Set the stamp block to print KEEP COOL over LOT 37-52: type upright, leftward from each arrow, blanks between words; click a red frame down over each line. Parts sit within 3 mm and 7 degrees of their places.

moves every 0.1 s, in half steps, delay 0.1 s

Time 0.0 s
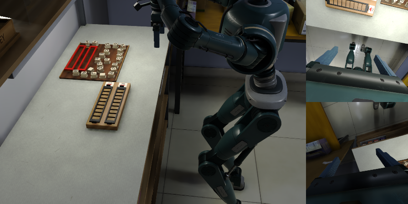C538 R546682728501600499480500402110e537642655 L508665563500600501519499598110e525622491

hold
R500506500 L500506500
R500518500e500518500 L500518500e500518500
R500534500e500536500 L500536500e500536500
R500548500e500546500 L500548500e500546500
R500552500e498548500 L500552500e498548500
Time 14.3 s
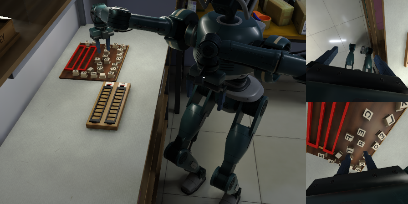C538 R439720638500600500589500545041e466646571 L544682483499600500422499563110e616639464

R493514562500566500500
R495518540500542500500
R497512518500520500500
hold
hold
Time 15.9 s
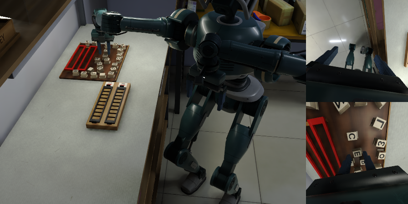C538 R438733651500600500600500494036e459655582 L544682483499600500422499563110e616639464

R500528500
R500522500
R500512502500500500477
hold
R500500500
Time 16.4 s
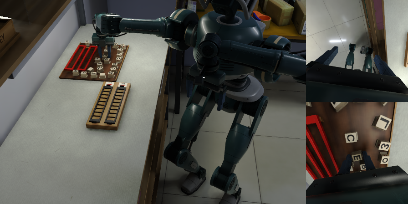C538 R438738651500600500600500494030e458658583 L544682483499600500422499563110e616639464

hold
Re501488504
Re503468515
Re508448526
Re510442534
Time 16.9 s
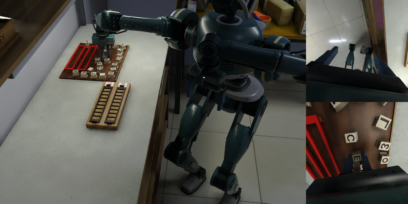C538 R438738651500600500600500494024e458655584 L544682483499600500422499563110e616639464

R500500500e513440539
R502500502500502500500e515444541
Re517448544
Re519452544
Re518458546
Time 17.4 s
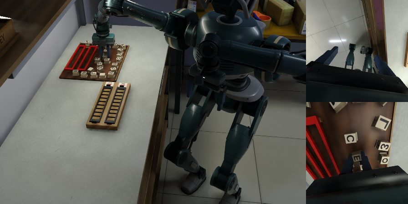C538 R438738651500600500600500494024e462640594 L544682483499600500422499563110e616639464

Re521462544
Re520466546
R500498500e519470542
R500486500e517476521
R502472500
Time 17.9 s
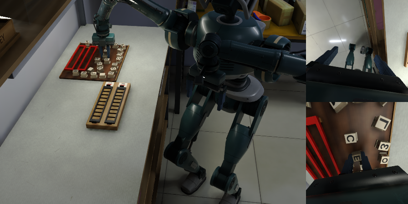C538 R438738651500600500600500494024e467630606 L544682483499600500422499563110e616639464

R502458500
R500448498
R501440484
R505436462
R508448432500502500500
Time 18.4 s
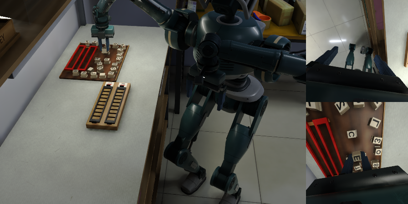C538 R438725649500600500600500494024e471624602 L544682483499600500422500563110e616639464

R508466406500504500500
R510484388
R511494380498504500500e543488418
R513500378498504500500e546494421
R513500380498504500500e548500421
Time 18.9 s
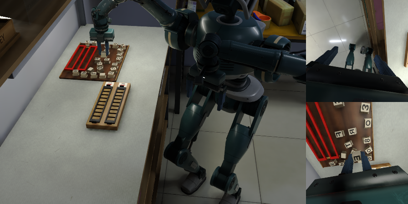C538 R441718622500600501600500491024e482618581 L544682483499600500422500563110e616639464

R511500378e552506422
R511500378498504500500e556510427
R513500380e557514429
R513500380498504500500e558518435
R512502384e553514450
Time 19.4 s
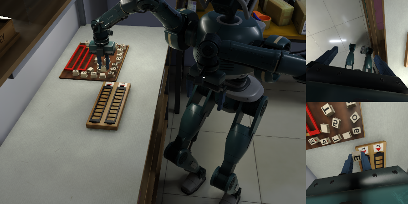C538 R445719590500600501599500488024e497620560 L544682483499600500422500563110e616639464

R510506394498502500500e545514461
R508512420498502500500e527514472
R505518448e512514480
R502524476e498512489
R499524494500500500500e490510496
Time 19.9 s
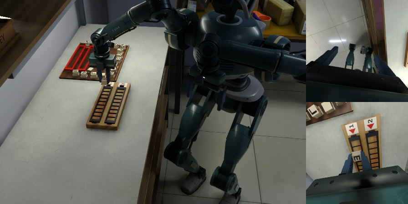C538 R448722569500600500599500486024e507624550 L544682483499600500422499563110e616639464

R500516500
hold
hold
R500500502
R498504502
R498526502
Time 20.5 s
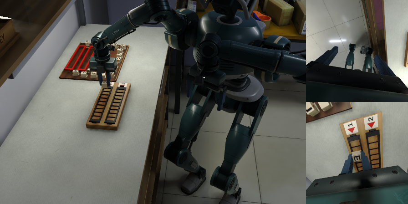C538 R448725568500600500599500486024e506626549 L544682483499600500422499563110e616639464

R498546502500498500500
R498542502
R498524500
R500514500
R502514500
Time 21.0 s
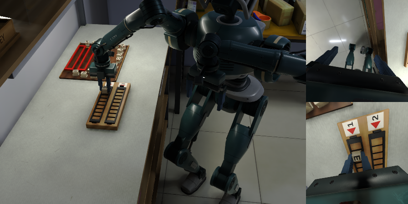C538 R447733569500600500599500487024e501629549 L544682483499600500422499563110e616639464

R500512500
hold
hold
R500502500500500500512
hold
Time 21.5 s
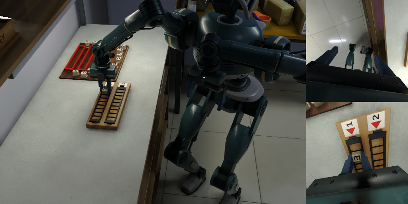C538 R447734569500600500599500486025e500630548 L544682483499600500422499563110e616639464

R500502500
hold
R500492500
R500478500
R500464500
R500456500
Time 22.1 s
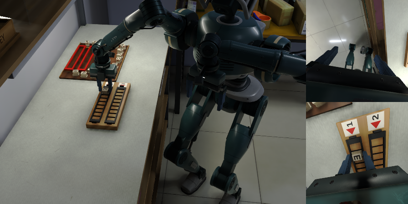C538 R447733569500600500599500486036e501629548 L544682483499600500422499563110e616639464

R500456510500502500500e518478511
R504466525500506500500e507478516
R507478554500514500500e494480521
R509486585500520500500e481478529
R514494608500524500500e466478541
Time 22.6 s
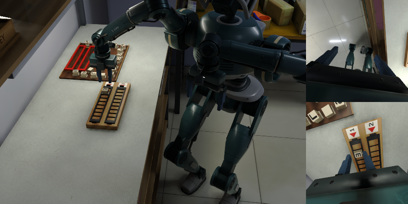C538 R448723574500600500598500481036e505624552 L544682483499600500422499563110e616639464

R516498619500528500500e457480549
R515500622500530498500e452484554
R515500624500530498500e449488560
R515500624502530500500e448490566
R517502625502530500500
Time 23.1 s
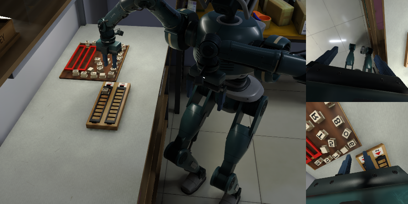C538 R451722605500600499590499457036e493619565 L544683483499600500422499563110e616639464

R517500625502528500500
R515500624502528500500
R515500624502530500500
R515500624500530500500e458512586
R515500622500530500500e464516589
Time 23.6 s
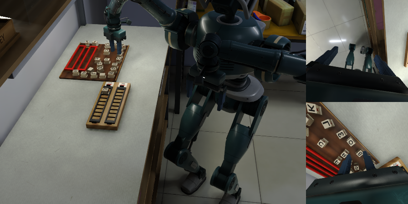C538 R455722638500600500576500435036e479619585 L544682483499600500422499563110e616639464

R515500622502528500500e466522587
R515506620502528498500e468528588
R514518614502528498500
R512536595500522500500
R509554566500516500500
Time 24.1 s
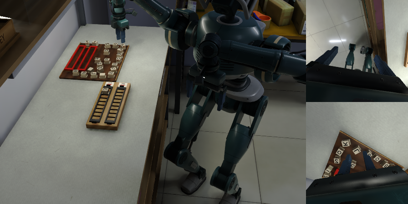C538 R459723670501600500556500417036e470625610 L544682483499600500422499563110e616639464

R504550537502510500500
R500526514
R500504502
hold
hold
